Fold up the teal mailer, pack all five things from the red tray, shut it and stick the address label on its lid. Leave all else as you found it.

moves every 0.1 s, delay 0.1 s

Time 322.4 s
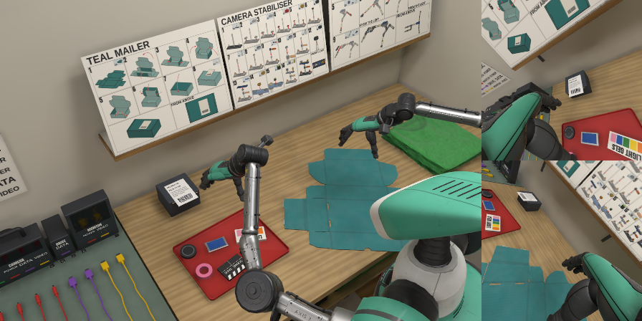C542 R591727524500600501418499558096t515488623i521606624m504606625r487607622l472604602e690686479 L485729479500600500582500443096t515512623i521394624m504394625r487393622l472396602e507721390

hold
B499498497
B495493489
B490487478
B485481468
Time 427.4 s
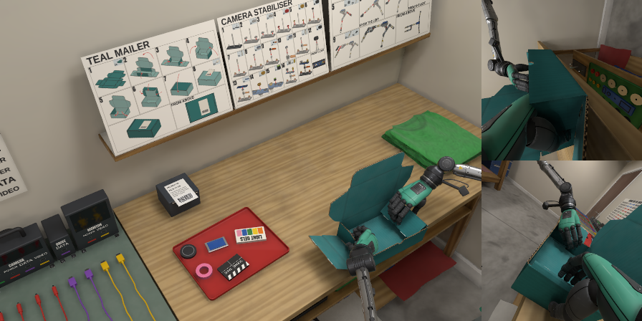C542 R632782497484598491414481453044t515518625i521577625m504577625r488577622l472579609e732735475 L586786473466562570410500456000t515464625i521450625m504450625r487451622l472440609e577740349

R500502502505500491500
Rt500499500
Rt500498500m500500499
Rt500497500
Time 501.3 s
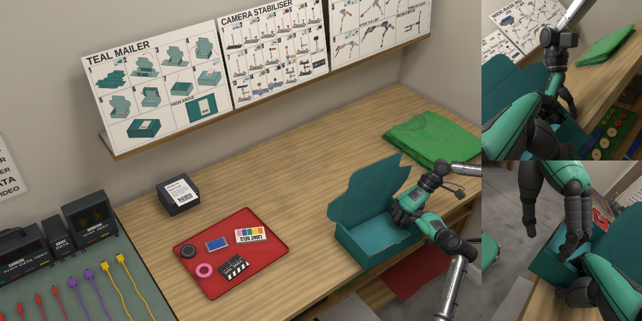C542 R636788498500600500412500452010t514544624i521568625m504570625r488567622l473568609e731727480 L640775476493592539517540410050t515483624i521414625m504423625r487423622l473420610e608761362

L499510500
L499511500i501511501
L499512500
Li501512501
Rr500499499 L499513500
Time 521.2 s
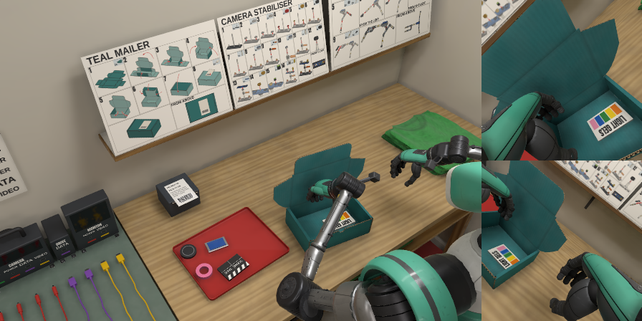C542 R627748511488599502437491577033t515523625i521571626m504571625r487572622l473574609e726706457 L561761490500600500541500409065t515493624i521413625m504414625r488413622l472411609e533743400

L441501469e467492455
L442500470499499500500e469488455
L442500470499499500500e473485455
L442502470500498500500e477483454
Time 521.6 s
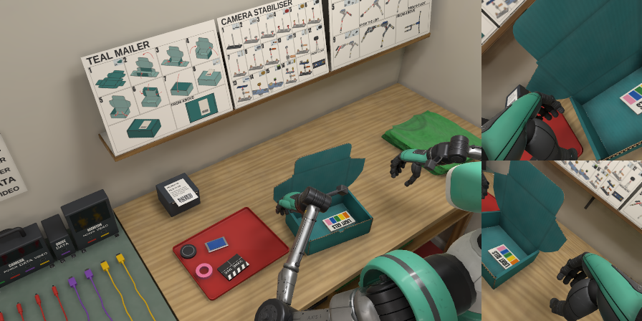C542 R627748511488599502437491577033t515523625i521571626m504571625r487572622l473574609e726706457 L535761477500600500543500410065t515493624i521413625m504414625r488413622l472411609e519740381

L442503470500496500500
L442506471500493500500
L443512472500488500500
L443517474500484500500
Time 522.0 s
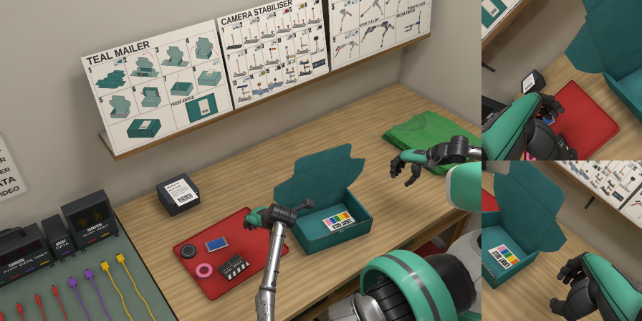C542 R627748511488599502437491577033t515523625i521571626m504571625r487572622l473574609e726706457 L510763464500600501550500413065t515493624i521413625m504414625r488413622l472411609e510732361

L443520475499482500500
L456516481499486500500
L479508491500493501500
hold
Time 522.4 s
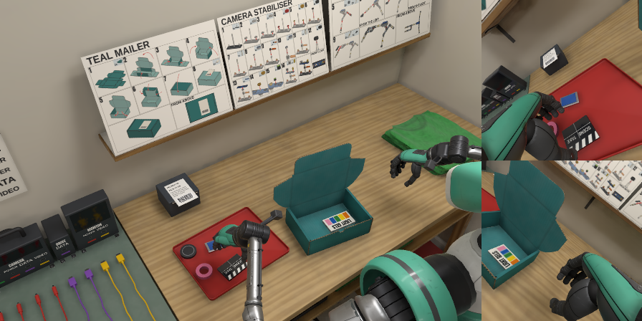C542 R626748511488599502437491577033t515523625i521571626m504571625r487572622l473574609e726706457 L490770454501600500567499426065t515493624i521413625m504414625r488413622l472411609e509728351

hold
hold
hold
L501514502t500501500i500499500m500498500r500499500l500499500
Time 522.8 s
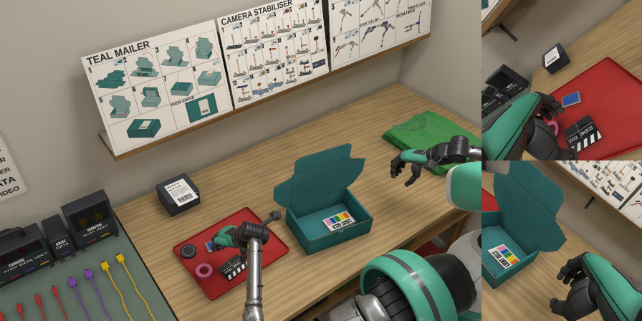C542 R627748511488599502437491577033t515523625i521571626m504571625r487572622l473574609e726706457 L490770454500600500568500427065t515493624i521413625m504414625r488413622l472411609e509728351

L503529505
L503536504i500499500
L502533502i500499500
L501524500
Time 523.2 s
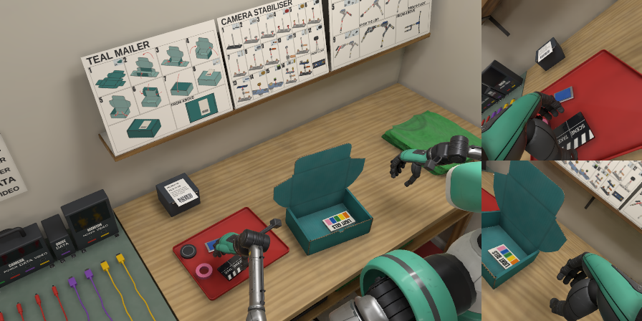C542 R627748511488599502437491577033t515523625i521571626m504571625r487572622l473574609e726706457 L490782456500600500568500427067t515494624i521412625m504412625r488412622l472410609e511732352

L500514500
L500509500500500500500
L500508500
L500505500
